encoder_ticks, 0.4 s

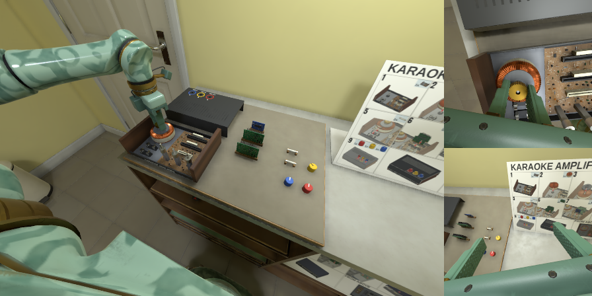R joints 95 61 -30 124 -138 127 -9, 478 -275 1179, 66 24 -71, 34 -94 -1, 110. L joints 118 74 -103 112 -121 109 -18, 457 383 928, 0 0 -100, -34 -94 0, 27. Torso joints 234. Base. Head 24 49. Camera 183 31 1264, 59 27 -76, 41 -91 0
3132,2740,1702,3454,480,3497,1949,110,3393,2890,871,3317,676,3293,1839,27,234,0,0,2048,2322,2610

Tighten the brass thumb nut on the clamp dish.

3130,2740,1702,3455,480,3496,1950,110,3434,2888,819,3318,693,3273,1279,25,234,0,0,2048,2322,2610
